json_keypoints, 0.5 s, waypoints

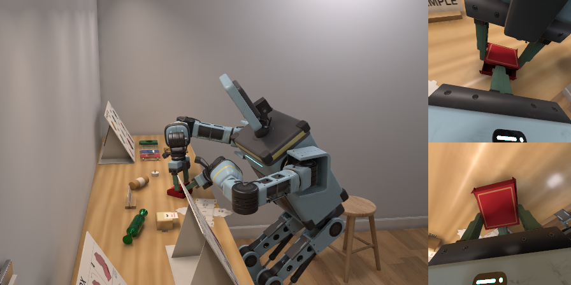R 492 -98 46, -9 12 -99, -75 -66 -1, 72. L 470 -70 44, 52 -60 -61, -75 -66 1, 0. Base. Camera 1066 1680 789, -36 -89 -28, -93 37 3
{"right": {"points": [502.4, -111.5, 165.1, 526.6, -67.2, 46.9, 457.4, -127.9, 45.8]}, "left": {"points": [407.9, 1.4, 117.5, 462.5, -77.0, 44.2, 477.6, -63.8, 44.1]}, "base": [0.0, 0.0, 0.000]}

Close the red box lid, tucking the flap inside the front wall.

{"right": {"points": [488.7, -95.6, 159.0, 523.5, -65.5, 39.6, 456.7, -124.3, 38.5]}, "left": {"points": [405.2, 5.1, 109.3, 459.8, -73.3, 36.2, 474.9, -60.2, 36.0]}, "base": [0.0, 0.1, 0.000]}
